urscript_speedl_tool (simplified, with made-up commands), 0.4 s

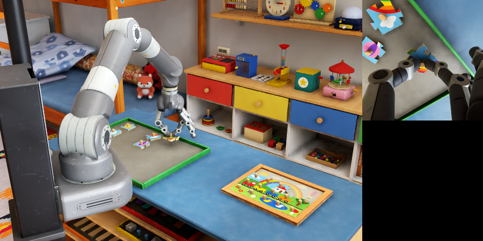R -55 774 1706, 0 100 0, 100 0 2, 6, tips 0 -16 175, 30 95 176, 0 13 178, -30 95 176. Base. Camera 845, -1 39 92, 100 2 0

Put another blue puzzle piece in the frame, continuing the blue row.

speedl(in_tool([-0.071, 0.078, -0.032, -0.01, 0.00, -0.29]), a=5)
rq_move(255)
set_thumb([0.000, 0.000, 0.000])
set_index([0.000, 0.000, 0.000])
set_middle([0.000, 0.000, 0.000])
set_ring([0.000, 0.000, 0.000])
set_base([0.000, 0.000, 0.000])
